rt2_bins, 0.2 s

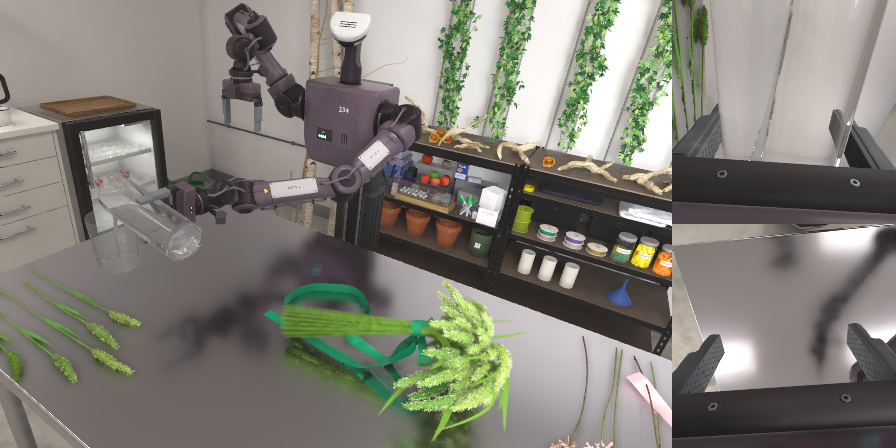R 393 -172 324, 0 0 -100, 0 100 0, 110. L 831 -60 198, 100 -9 -2, 3 10 99, 90. Camera 1364 739 658, -78 -45 -45, -53 85 8

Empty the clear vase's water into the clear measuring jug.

0 128 128 128 128 128 128 0 128 128 130 133 127 128 68
